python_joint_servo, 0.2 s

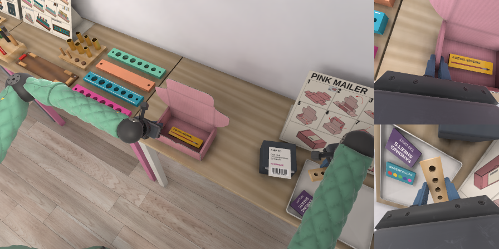R joints 98 40 -91 45 91 -97 -133, 1015 -553 89, 1 0 -100, 67 75 1, 40. L joints 95 35 -91 114 54 -90 90, 806 64 52, 63 12 -76, 18 -98 -1, 9. Torso joints 446. Base. Camera 502 -427 959, 36 37 -86, 64 -76 -7
right.servo_j([1.718, 0.692, -1.584, 0.781, 1.593, -1.692, -2.321])
right.gripper.move(0.040)
left.servo_j([1.663, 0.613, -1.595, 1.994, 0.941, -1.566, 1.563])
left.gripper.move(0.009)
torso.move(0.446)
base.move(0.000, 0.000, 0.000)

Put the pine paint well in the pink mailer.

right.servo_j([1.766, 0.706, -1.611, 0.861, 1.621, -1.719, -2.197])
right.gripper.move(0.032)
left.servo_j([1.665, 0.612, -1.595, 1.992, 0.942, -1.569, 1.561])
left.gripper.move(0.006)
torso.move(0.444)
